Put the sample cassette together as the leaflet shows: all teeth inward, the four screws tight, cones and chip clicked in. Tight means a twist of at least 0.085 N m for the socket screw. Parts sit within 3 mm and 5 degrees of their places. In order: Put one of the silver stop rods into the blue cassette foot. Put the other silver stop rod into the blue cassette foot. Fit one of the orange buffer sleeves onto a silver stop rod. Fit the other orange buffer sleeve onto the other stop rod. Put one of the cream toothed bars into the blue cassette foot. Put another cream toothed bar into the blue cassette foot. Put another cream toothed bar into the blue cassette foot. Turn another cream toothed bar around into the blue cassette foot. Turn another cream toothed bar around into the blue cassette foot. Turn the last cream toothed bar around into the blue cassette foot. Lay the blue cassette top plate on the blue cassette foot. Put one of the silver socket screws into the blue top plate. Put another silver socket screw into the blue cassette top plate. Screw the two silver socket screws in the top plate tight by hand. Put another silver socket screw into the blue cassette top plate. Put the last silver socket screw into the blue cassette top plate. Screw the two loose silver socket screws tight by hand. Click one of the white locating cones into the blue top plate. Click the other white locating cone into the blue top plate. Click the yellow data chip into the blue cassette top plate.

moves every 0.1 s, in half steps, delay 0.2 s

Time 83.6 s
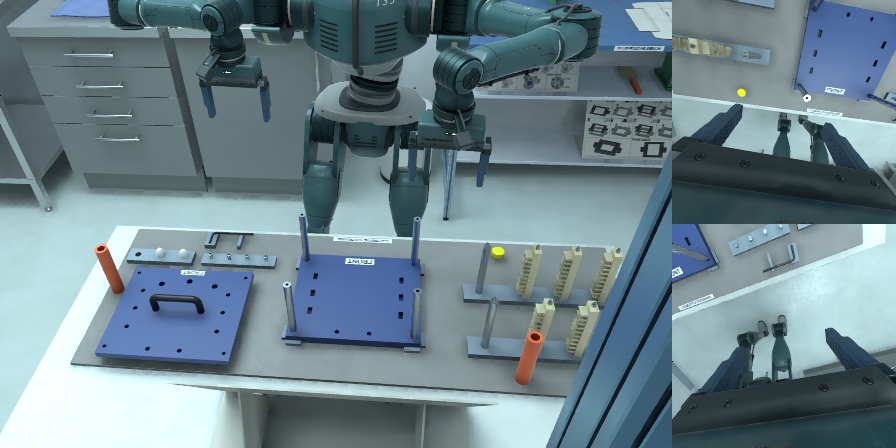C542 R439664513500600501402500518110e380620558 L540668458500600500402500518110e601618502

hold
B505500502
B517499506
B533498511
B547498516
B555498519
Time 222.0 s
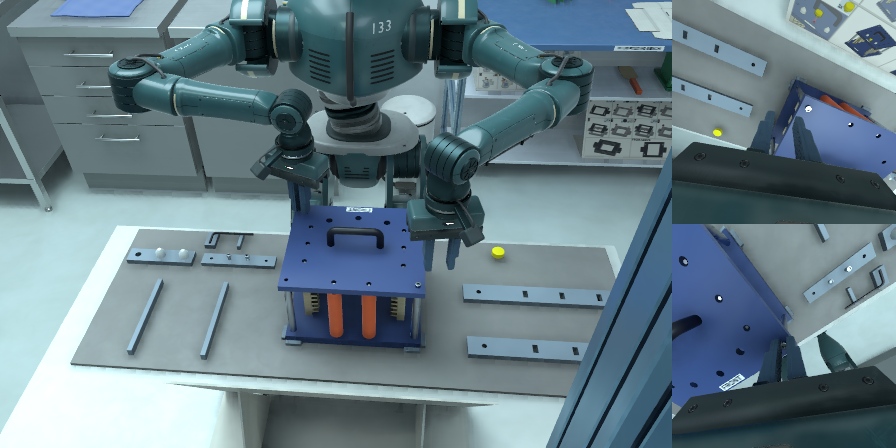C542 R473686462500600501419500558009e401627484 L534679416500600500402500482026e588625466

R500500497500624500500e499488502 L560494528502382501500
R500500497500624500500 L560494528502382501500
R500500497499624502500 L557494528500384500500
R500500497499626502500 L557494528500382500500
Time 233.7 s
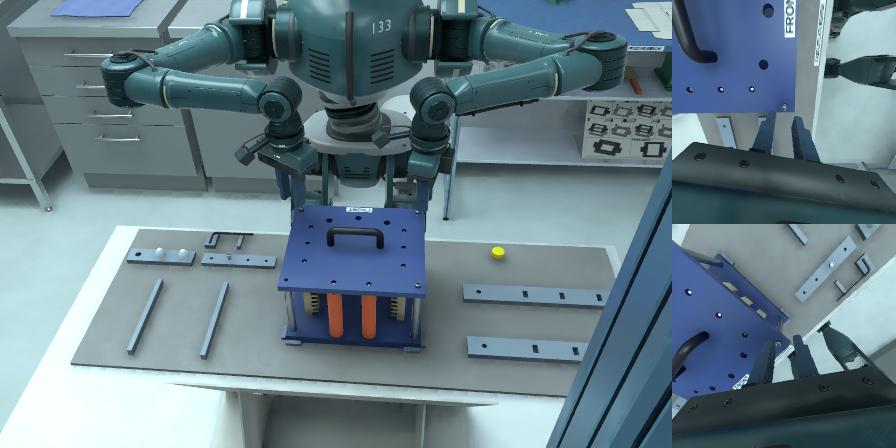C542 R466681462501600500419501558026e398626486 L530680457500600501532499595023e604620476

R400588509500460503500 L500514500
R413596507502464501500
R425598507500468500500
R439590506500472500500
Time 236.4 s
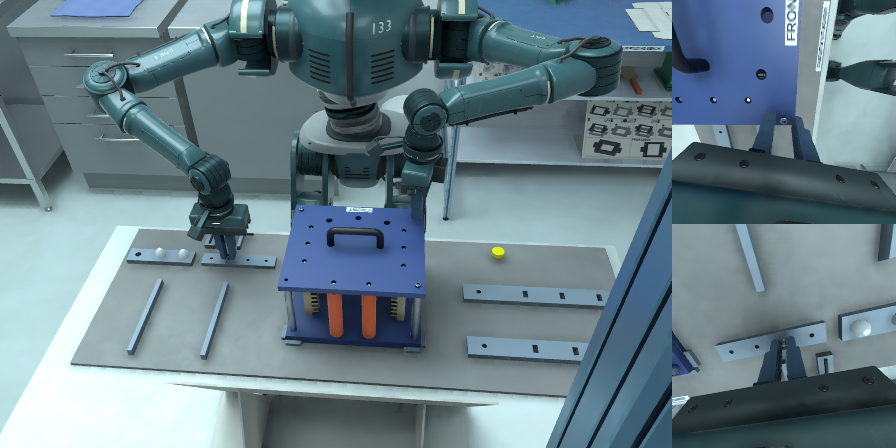C542 R431720466500600501400500509009e376643511 L529685457500600500532499595023e601621474

hold
hold
hold
R500498500 L501500498500508500500
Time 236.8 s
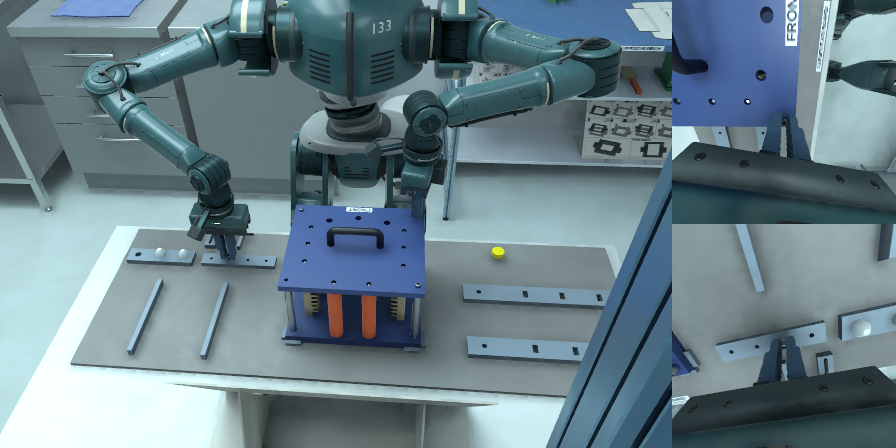C542 R431720466500600501400500509009e376643511 L529686457500600501532499595009e601621474

R500488500 L500500500500550500500
R501472498 L500500500500596500500
R508454491e498476496 L500500500500620500500
R517438477 L500500500500624500500e500502500
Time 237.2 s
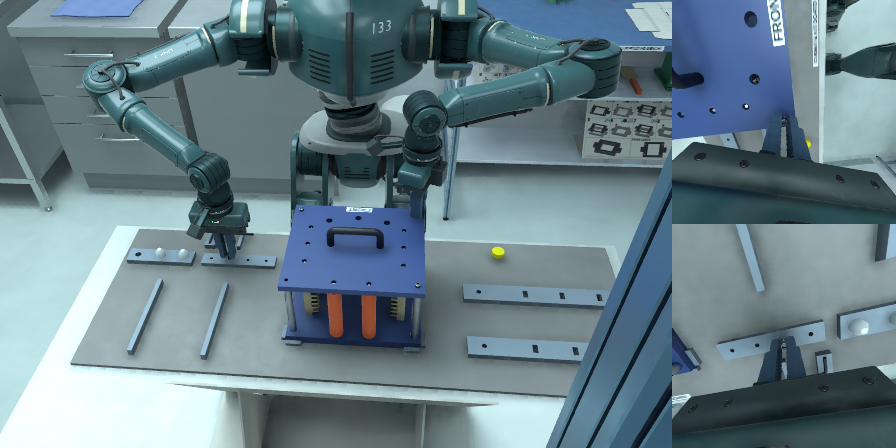C542 R431719466500600501400500509009e376642511 L528686457500600501553499585009e601622474

R533430455500492500500 L500500500500624500500
R549426434500484500500 L500500500500624500500
R559422422500480500500 L500500500500624500500
R563420414500482500500 L500500500500624500500e500502500
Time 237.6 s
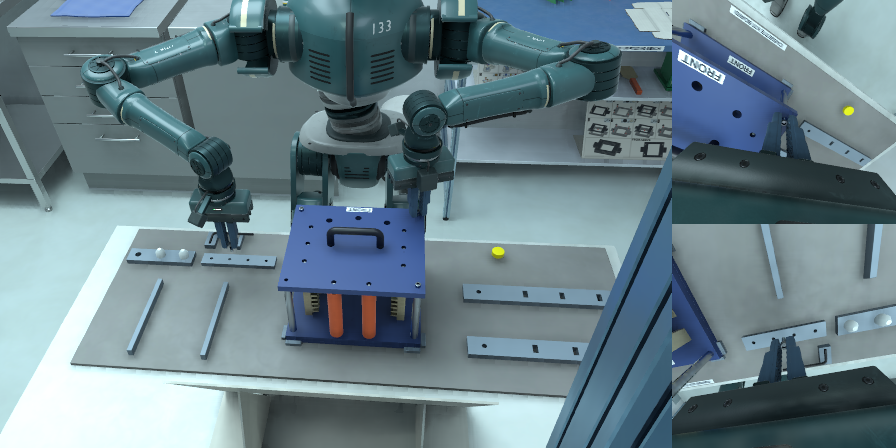C542 R436706459500600501400500506009e378637507 L529686457500600500599500512009e601623474

R564422413500482500500 L500500500500624500500
R564424413497482500500 L499500502500626500500
R566428414497482500500 L499500502500626500500
R564438413498482499500 L499500502500624500500e500502500
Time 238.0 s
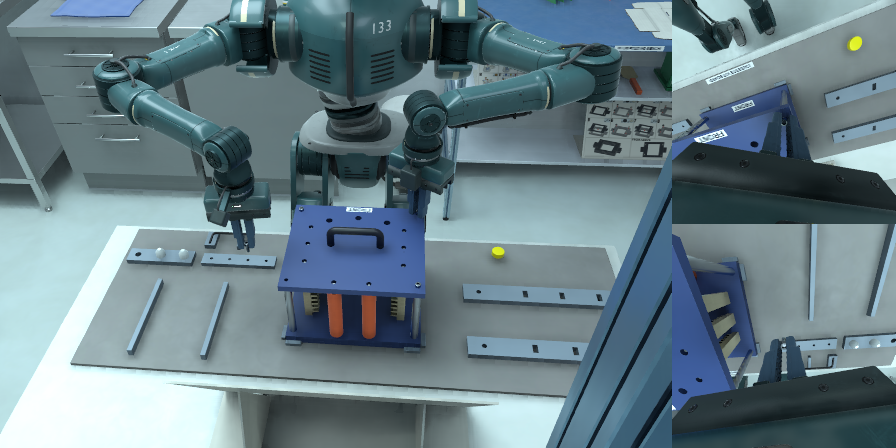C542 R449689441500600501400500492009e391631492 L529686457500600500572500430009e602624474

R562458419500484500500 L499500502500624500500
R557478425499486502500 L499500502500626500500
R544496440497488500500 L499500502500626500500
R529508457497492500500 L502500501500626500500e502502501
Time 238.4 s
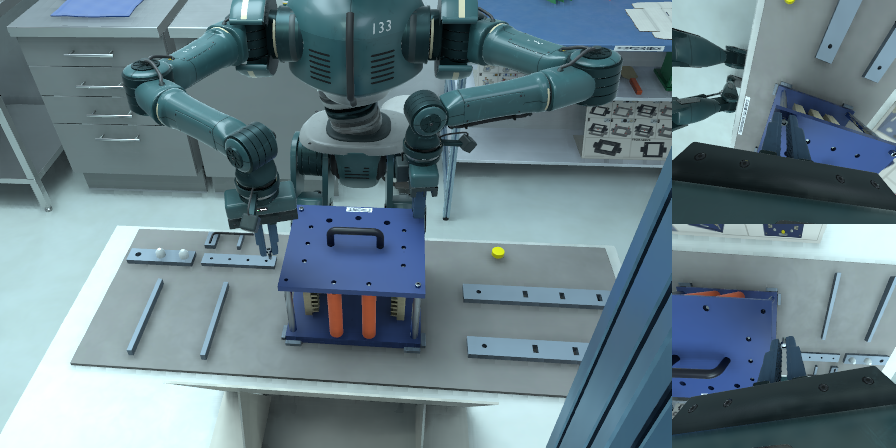C542 R462678424500600501402500480009e409626479 L528686457500600500490500401009e602625474

R514514478 L502500501500624500500
R505514491 L502500501501624498500
L502500501501624498500
L502500501500624500500e502498501
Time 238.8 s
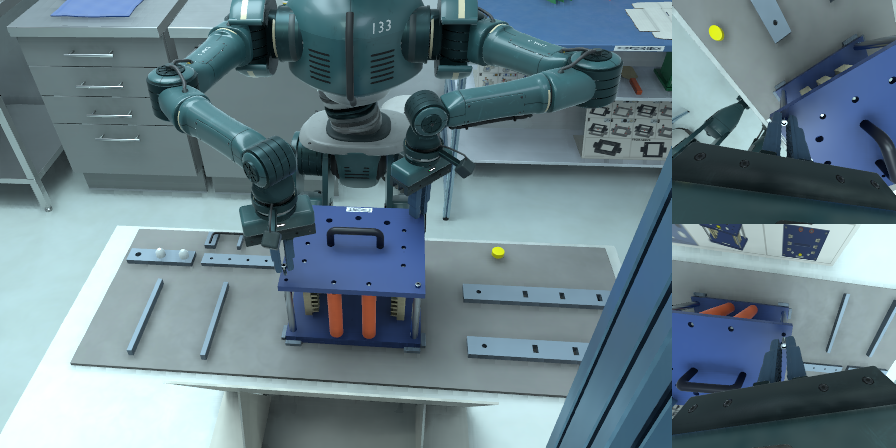C542 R468679416500600500403500475009e421626474 L528686457499600500416499446009e602626474

L502500501500624500500
L502500501500626500500
L502500501501626498500
L502500501501616498500
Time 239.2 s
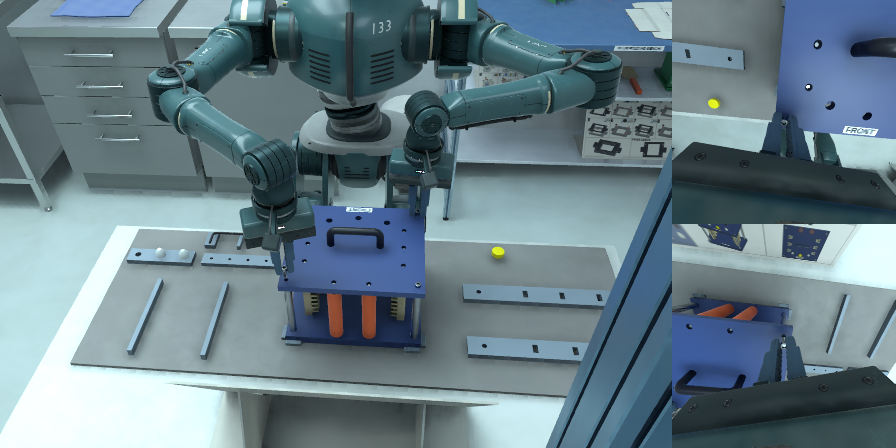C542 R468680416500600500403500475009e421627474 L528686457499600500405499532009e602627474

L503500500500574500500
L503500500500530500500
hold
hold
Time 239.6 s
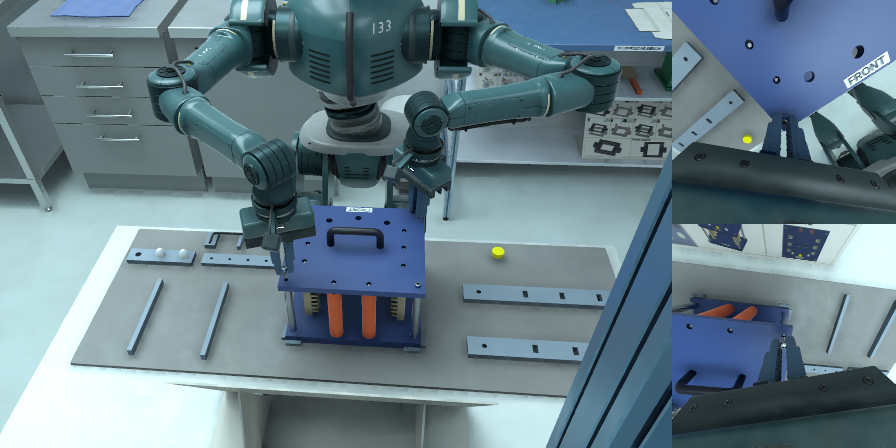C542 R468680416500600500403500475009e421627474 L528686457499600501446499584009e602628474

R500504500
R502506501501500498500
R502512501
R500514500
